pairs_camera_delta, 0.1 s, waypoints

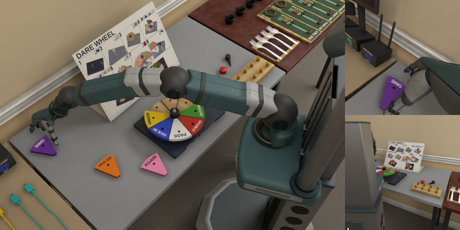R -465 77 1412, -13 82 55, -86 -37 35, 71, tips 15 -12 123, 15 105 124, 7 44 74. Base. Camera 1224, -1 -62 -78

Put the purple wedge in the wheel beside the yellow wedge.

position x=-1 y=+4 z=+3 rotation rx=+0.1 ry=+0.1 rz=+0.0 thumb thumb_x=+0 thumb_y=+2 thumb_z=+1 index index_x=+0 index_y=+0 index_z=+0 middle middle_x=+0 middle_y=+0 middle_z=-1 | base forward=+0 left=+0 turn_left=+0.0
